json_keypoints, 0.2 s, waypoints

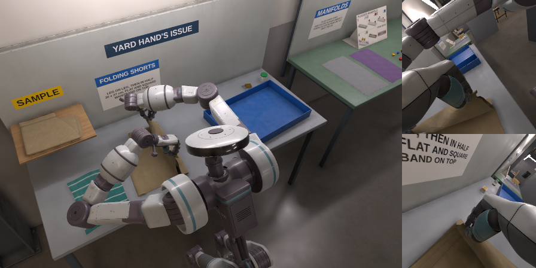R 871 0 949, 0 0 -100, 31 -95 0, 0, tips 22 53 151, 29 72 154, 6 67 153. L 461 34 1039, 0 -16 -99, -6 98 -16, 0, tips 17 -53 151, 25 -69 155, 6 -68 154. Base. Camera -496 492 2328, 57 -38 -73, -53 -85 2
{"right": {"points": [871.4, -0.2, 1068.5, 868.1, 9.5, 948.6, 874.2, -9.6, 948.5], "thumb": [21.9, 52.9, 150.7], "index": [28.7, 71.9, 154.3], "middle": [6.4, 67.5, 152.9]}, "left": {"points": [461.4, 53.4, 1157.4, 460.4, 43.9, 1037.4, 461.7, 24.2, 1040.6], "thumb": [16.9, -53.2, 150.7], "index": [25.4, -69.1, 154.7], "middle": [6.1, -68.2, 153.7]}, "base": [0.0, 0.0, 0.000]}

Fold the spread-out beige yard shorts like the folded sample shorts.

{"right": {"points": [871.5, -0.5, 1068.5, 868.1, 9.3, 948.6, 874.3, -10.1, 948.5], "thumb": [24.9, 77.7, 139.2], "index": [28.8, 49.8, 145.0], "middle": [6.6, 60.9, 149.5]}, "left": {"points": [461.4, 53.2, 1157.6, 460.4, 43.7, 1037.6, 461.7, 24.0, 1040.8], "thumb": [25.0, -79.6, 139.0], "index": [28.5, -46.5, 144.9], "middle": [6.8, -58.0, 148.6]}, "base": [0.1, 0.0, 0.000]}
